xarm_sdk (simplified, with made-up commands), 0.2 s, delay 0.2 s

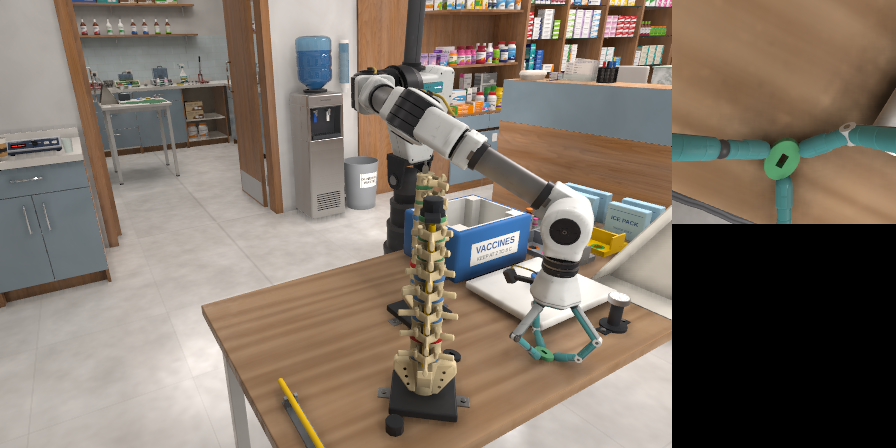R 732 -321 -20, 0 -1 -100, 17 99 -1, 28, tips 0 -20 167, 18 10 167, -18 10 167. Base. Camera 1113 -1048 566, -77 52 -36, 57 82 -3
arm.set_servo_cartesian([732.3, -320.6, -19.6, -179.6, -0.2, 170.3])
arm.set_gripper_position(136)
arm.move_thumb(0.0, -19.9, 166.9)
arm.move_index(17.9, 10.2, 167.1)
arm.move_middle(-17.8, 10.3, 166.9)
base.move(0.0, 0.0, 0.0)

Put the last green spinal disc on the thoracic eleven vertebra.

arm.set_servo_cartesian([722.0, -317.6, 29.7, -179.7, -0.1, 167.2])
arm.set_gripper_position(65)
arm.move_thumb(0.0, -17.2, 165.5)
arm.move_index(13.3, 7.9, 164.6)
arm.move_middle(-14.0, 7.8, 164.8)
base.move(0.2, 0.0, 0.0)
